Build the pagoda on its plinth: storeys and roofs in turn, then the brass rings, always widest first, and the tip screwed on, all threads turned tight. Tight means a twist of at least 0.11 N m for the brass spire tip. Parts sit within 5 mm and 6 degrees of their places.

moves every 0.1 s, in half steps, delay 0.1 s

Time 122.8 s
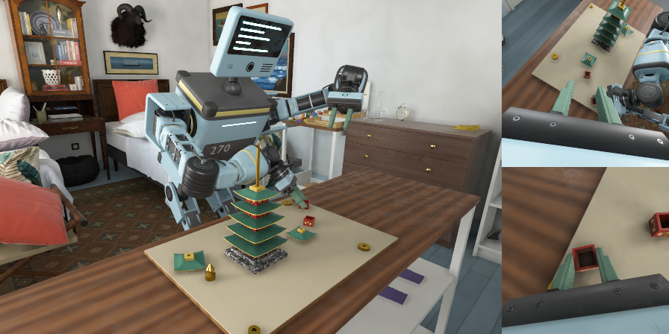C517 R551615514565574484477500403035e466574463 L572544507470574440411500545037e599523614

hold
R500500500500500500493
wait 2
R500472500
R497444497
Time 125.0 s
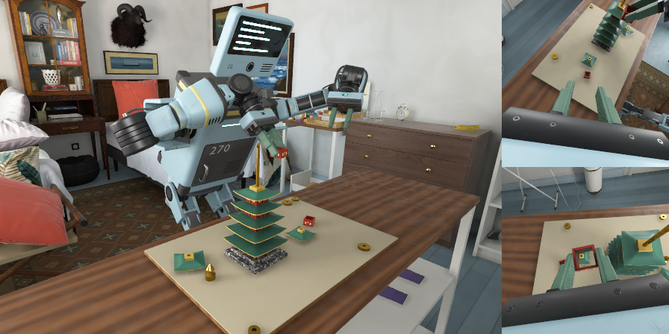C517 R520550457554574460440500420034e426539448 L572544507470574440411500545037e599523614

R457434424498516501500
R459434425500516500500
R458436428500516500500
R462444433500516500500
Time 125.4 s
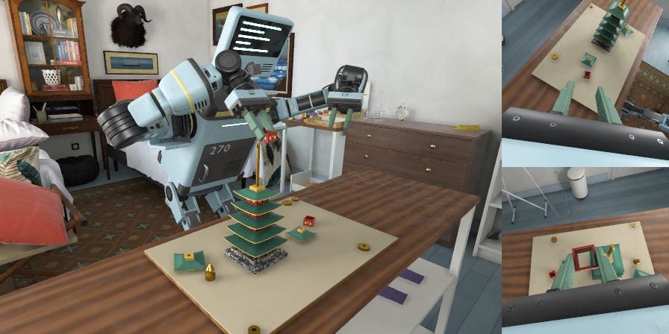C517 R510534439548574453430500428034e419534449 L572544507470574440411500545037e599523614

R473478452500512500500
R484512472
R494518487498502501500
hold
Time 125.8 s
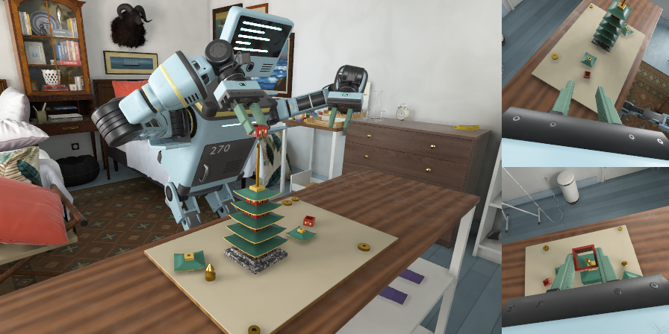C517 R507535433546574451427500431034e417535449 L572544507470574440411500545037e599523614

hold
hold
R500500500
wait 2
R503514500
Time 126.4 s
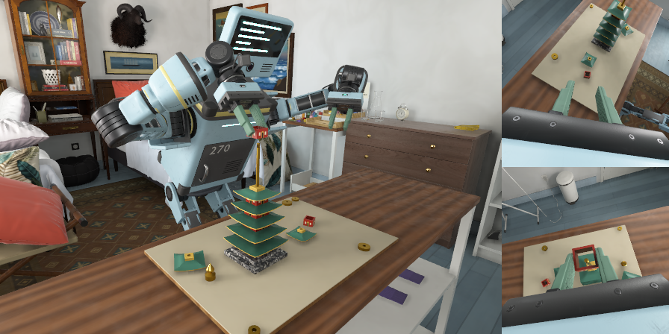C517 R507535434546574451427500431034e417535449 L572544507470574440411500545037e599523614

R506532501
R504556499e486522499
R502576499e474530500
R500588500e474536500
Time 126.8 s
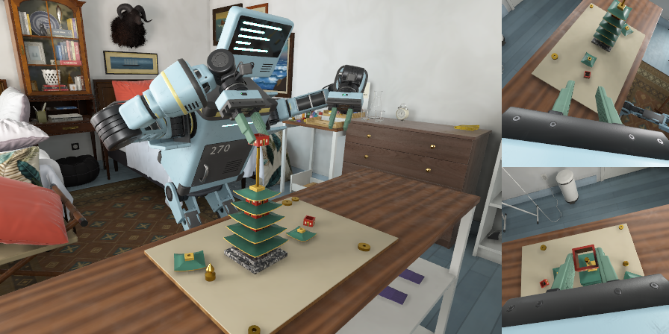C517 R508544433546574451427500431034e414539449 L572544507470574440411500545037e599523614

R500590500e477540501
R500576500e483534501
R500554500e486522501
R498528501e491508502
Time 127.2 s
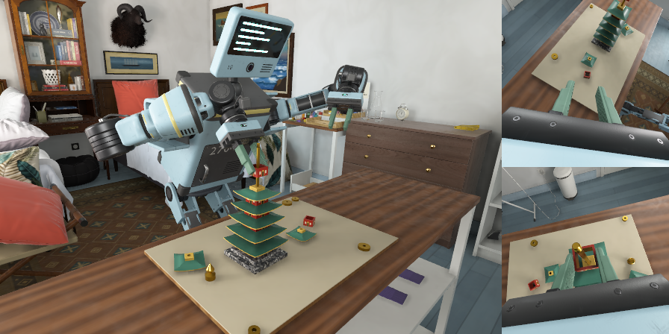C517 R508561433546574451427500431034e410546449 L572544507470574440411500545037e599523614

R498510501
hold
hold
hold
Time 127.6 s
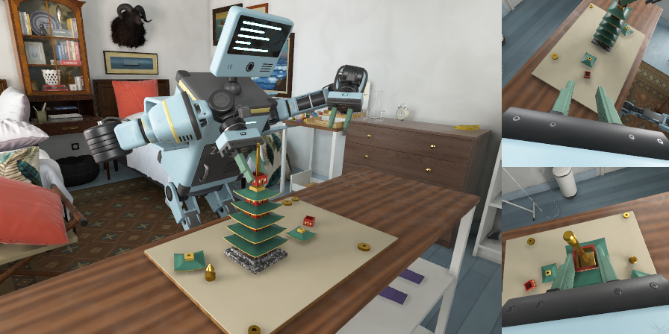C517 R508564434546575451427500431034e410546449 L572544507470574440411500545037e599523614

R502508499
R502516499
R500520500
R500520500
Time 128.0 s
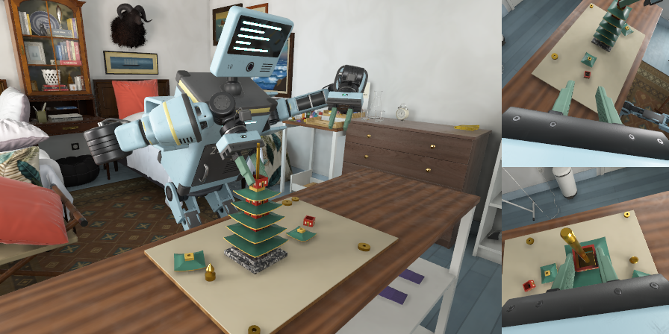C517 R508566433546574451427500431034e409547449 L572544507470574440411500545037e599523614

hold
R500504500
hold
hold
R500500500500500500511
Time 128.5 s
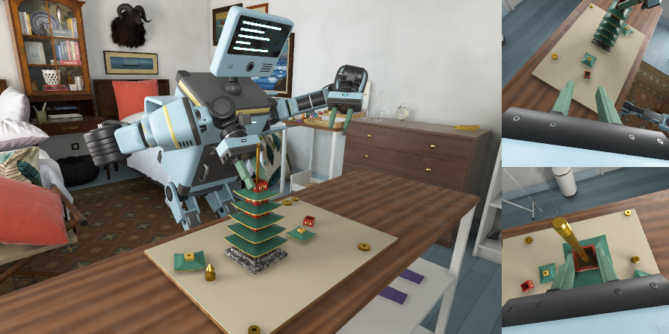C517 R508568433546574451427500431034e409548449 L572544507470574440411500545037e599523614

hold
hold
hold
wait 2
R487486513
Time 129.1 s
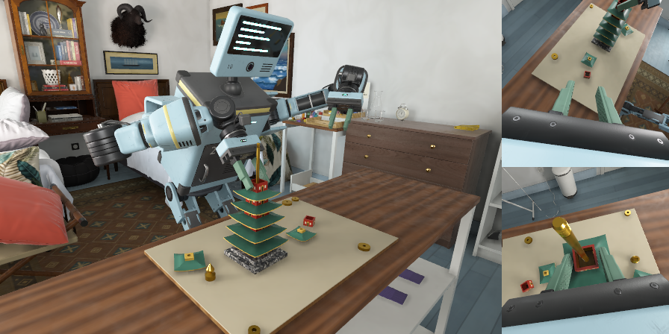C517 R508568434546574451427500431045e409548449 L572544507470574440411500545037e599523614

R473470527
R461458535500498500500
R454464535500492500493
R443500513500474500500
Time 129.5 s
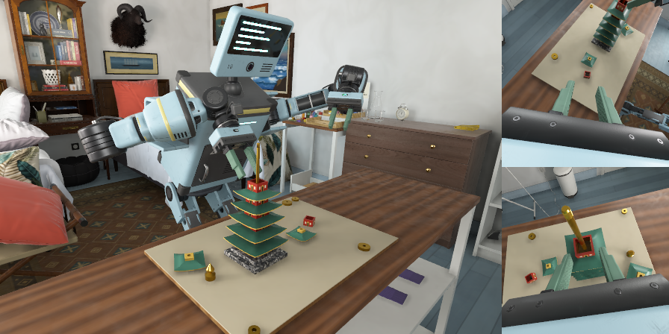C517 R499561441549574454431500428038e403545451 L572544507470574440411500545037e599523614

R439538489501456502494
R436560473501446502500
R439566470501444502500
R443564469500446500500
